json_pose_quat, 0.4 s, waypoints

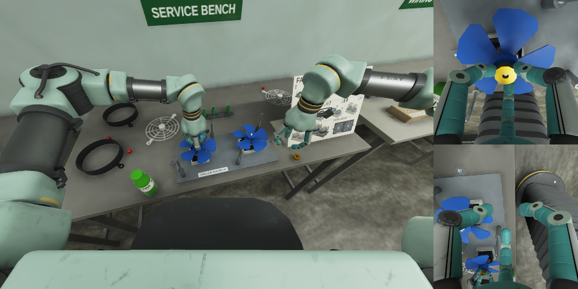R 442 -260 175, 0 0 -100, -94 35 0, 43, tips 0 -29 146, 26 15 146, -26 15 146. L 482 83 113, 0 1 -100, 62 -79 0, 25, tips 0 20 146, 15 -14 146, -20 -5 146. Base. Head 0 52. Camera 102 -2 586, 62 0 -79, 0 -100 0
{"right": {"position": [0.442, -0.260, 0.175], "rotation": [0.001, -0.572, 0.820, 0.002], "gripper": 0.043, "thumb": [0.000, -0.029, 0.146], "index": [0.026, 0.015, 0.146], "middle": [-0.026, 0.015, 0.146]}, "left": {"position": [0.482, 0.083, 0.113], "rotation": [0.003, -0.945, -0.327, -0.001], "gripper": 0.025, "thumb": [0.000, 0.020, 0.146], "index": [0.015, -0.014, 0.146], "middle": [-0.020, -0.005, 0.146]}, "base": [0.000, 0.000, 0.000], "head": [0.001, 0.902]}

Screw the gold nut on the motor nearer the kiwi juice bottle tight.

{"right": {"thumb": [0.000, -0.030, 0.146], "middle": [-0.026, 0.015, 0.147]}, "left": {"position": [0.483, 0.083, 0.113], "rotation": [0.003, -0.937, -0.349, -0.001], "gripper": 0.010, "thumb": [-0.001, 0.004, 0.138], "index": [0.003, 0.009, 0.134], "middle": [0.009, -0.006, 0.133]}}
